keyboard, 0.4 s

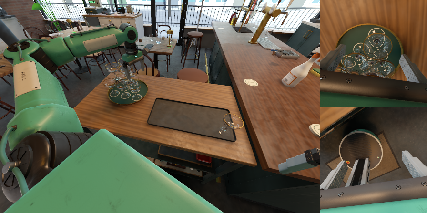R 342 283 28, 1 100 0, 84 -1 -53, 110. L -150 349 596, 0 100 1, -60 1 -80, 110. Base. Camera 564, 0 74 67, 100 0 0

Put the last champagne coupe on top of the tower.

L> d84 f6 s47
